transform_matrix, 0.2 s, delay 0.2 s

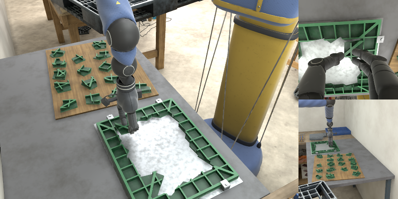R 782 -72 67, -3 -1 -100, -46 -89 2, 21, tips 0 -23 176, 15 20 177, -15 22 178. Base. Camera 1216 430 754, -55 -52 -65, -68 73 0
matrix: 0.888 -0.458 -0.028 0.782 -0.459 -0.889 -0.010 -0.072 -0.021 0.022 -1.000 0.067; gripper: 0.021; thumb: 0.000 -0.023 0.176; index: 0.015 0.020 0.177; middle: -0.015 0.022 0.178
base: 0.000 0.000 0.000

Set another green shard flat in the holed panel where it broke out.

matrix: 0.889 -0.457 -0.025 0.783 -0.457 -0.889 -0.004 -0.072 -0.020 0.015 -1.000 0.058; gripper: 0.006; thumb: 0.000 -0.014 0.173; index: 0.015 0.014 0.176; middle: -0.015 0.013 0.175
